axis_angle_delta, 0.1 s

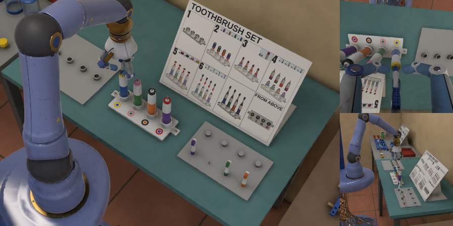R 447 88 1003, 0 0 -100, 43 90 0, 27, tips 0 -22 133, 18 10 132, -18 11 133. Base. Camera -285 -560 2186, 48 31 -82, 58 -81 4

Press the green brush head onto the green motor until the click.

position: 0.0 0.0 3.3; rotation: 0.03 0.89 -0.45 0.1; gripper: 2.7; thumb: 0.0 0.0 -0.1; index: 0.0 0.0 0.0; middle: 0.0 0.0 0.0
base: 0.0 0.0 0.0
